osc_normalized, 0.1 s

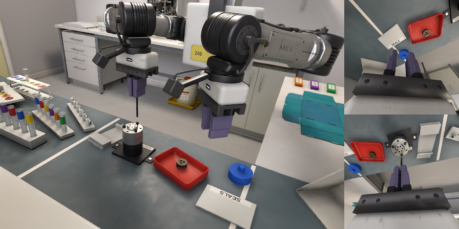R 628 9 189, 0 0 -100, -3 -100 0, 3. L 681 247 189, 0 0 -100, -68 -73 0, 24. Base. Camera 1070 363 414, -78 -43 -46, -51 86 6

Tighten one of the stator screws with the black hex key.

[-0.004, -0.004, -0.020, 0.000, 0.000, 0.000, 1.00, 0.000, 0.000, 0.000, 0.000, 0.000, 0.000, 0.49, 0.000, 0.000, 0.000]
